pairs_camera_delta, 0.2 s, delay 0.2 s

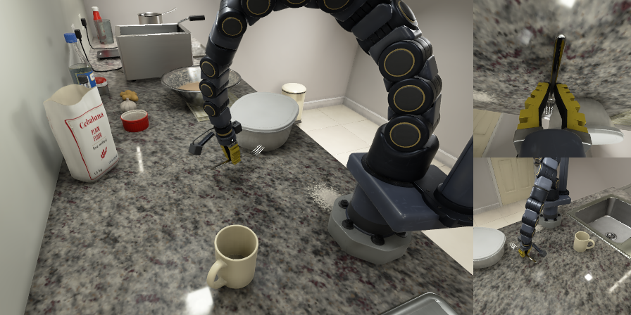R -12 -4 742, 20 70 69, -59 -48 65, 2. Camera 484, 2 -82 -58

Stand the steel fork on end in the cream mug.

position x=-9 y=-33 z=-59 rotation rx=-8.9 ry=-13.5 rz=+2.8 grip=-2
